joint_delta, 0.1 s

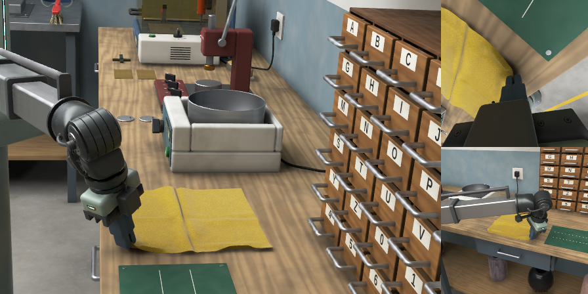R joints 23 96 183 218 19 -104 -22, 872 -275 23, -1 34 -94, 3 -94 -34, 2. Camera 1642 -1113 595, -54 77 -33, 81 59 6

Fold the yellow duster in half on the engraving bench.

R500500500500500500500514
